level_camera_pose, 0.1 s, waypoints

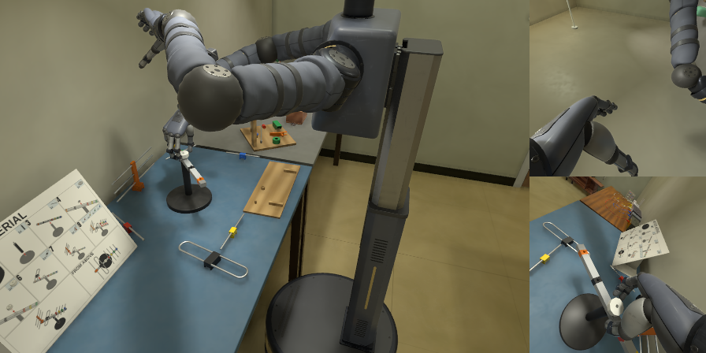R -261 604 1060, 1 100 1, -48 1 -88, 45, tips 15 17 125, 24 77 126, 7 76 125, -9 40 66, -21 39 60. L -299 247 977, -71 61 35, -2 48 -88, 96, tips 15 12 123, 21 -106 124, 4 -106 125, -13 -107 122, -28 -104 102. Camera 792, 0 55 84, 100 0 0
R435651515501600501452501412045t500500500i500500500m500500500r500500500l500500500 L425562494429561535498548412096t500500500i500500500m500500500r500500500l500500500

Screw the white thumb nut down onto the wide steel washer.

R435651515500600501503501400045r500500499
